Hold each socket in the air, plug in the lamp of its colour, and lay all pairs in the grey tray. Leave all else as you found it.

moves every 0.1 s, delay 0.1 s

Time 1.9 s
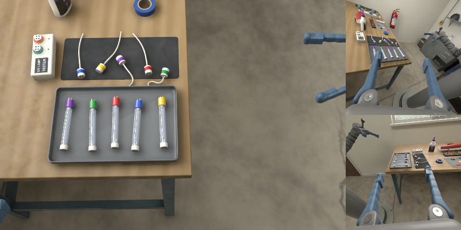C566 R572675357403525495493491599124e677681291 L439665276553525581585478451124e456695177

hold
R499499500
R497497501500500502500
R492493504499501505500e496504503
R486488507499502509500e492506505
R480482511498502512500e489508508
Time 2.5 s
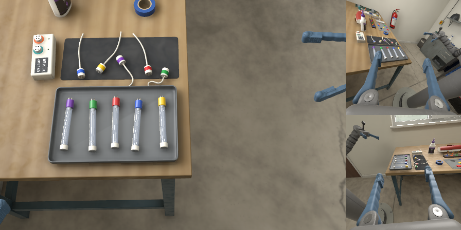C566 R570674357402521495493491599124e676682292 L439665276553525581585478451124e456695177

R475476514497503515500e485511511
R471470518496504519500e480514514
R466464521494505522500e476515516
R463460525492506524500e472516520
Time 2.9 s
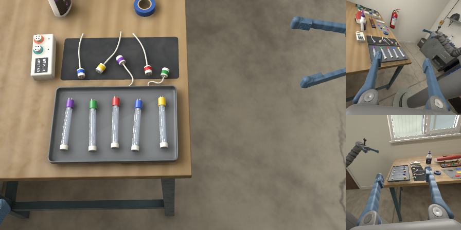C566 R563666361400506498497493600124e672685296 L439665276553525581584478451124e456695177

R460457530490507525500e468516523
R457455534487507526500e463515527
R453456537484507526500e458513530
R449458539481507524500e455510533
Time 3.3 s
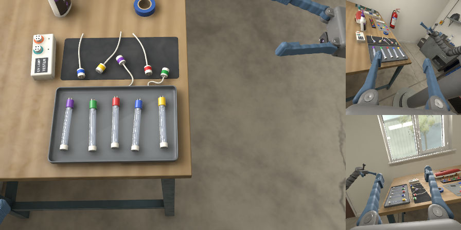C566 R547650373404474506505507600124e661690304 L439665276553525581584478451124e456695177

R443463540477507522500e451506536
R436470540474506518500e448501538
R427479537472505513500e445496540
R418489530471503506500e443489541
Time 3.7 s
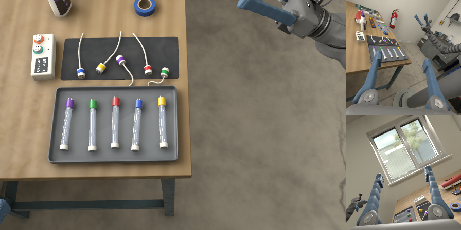C566 R527638387414454522506534594124e645692317 L439665276553525581584478451124e456695177

R409499521471502500500e443482542
R403510510472500493500e443475542
R399522499473499486500
R401532487476499479500
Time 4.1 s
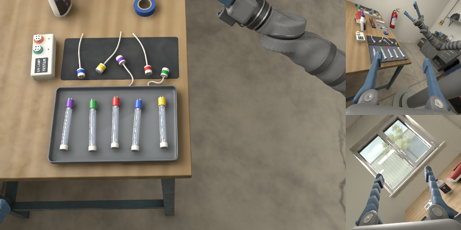C566 R496637394415463537507563577124e625688331 L439665276553525581584478451124e456695177

R407540478480499474500e446456536
R418548471484499469500e448451532
R431554467488499466500e450448528
R448557467492500463500e454443525
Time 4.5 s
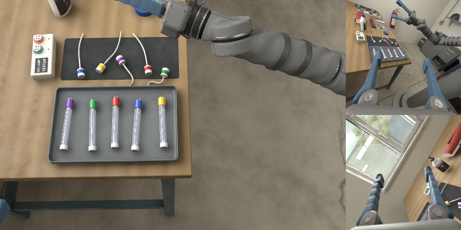C566 R465651387409498541526575561124e606675343 L439665276553525581584478451124e456695177

R465558471496501461500e458441521
R482555478500502461500e461441516
R496550486503503462500e464443512
R508542494505504464500e468446507
